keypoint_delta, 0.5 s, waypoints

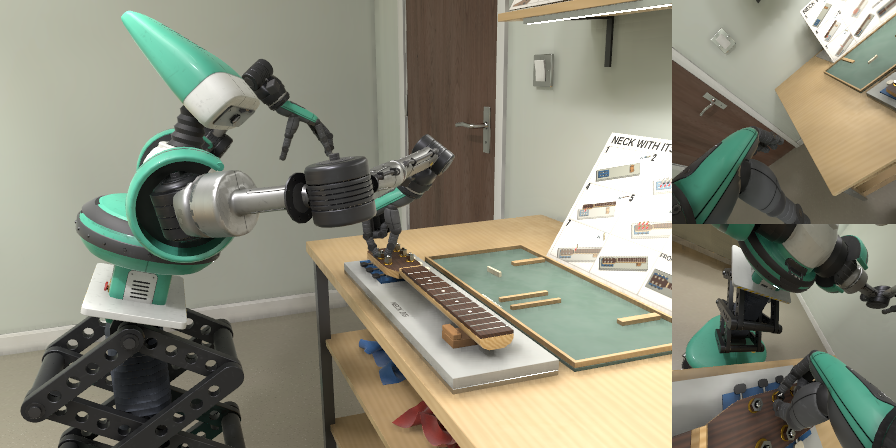R 75 366 1205, 0 100 -1, -89 0 46, 1, tips 14 34 124, 16 58 125, 7 44 69, -10 40 62, -21 40 56. L -83 209 1537, 0 100 0, -97 0 -26, 96, tips 15 12 123, 21 -106 124, 4 -106 125, -13 -107 122, -28 -104 102. Base. Camera 432, -1 25 97, 100 5 0

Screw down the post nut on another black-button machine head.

R501500500480501494520501508t502514496i502487495m500500496r500501496l500501497 L500500500 B500500500
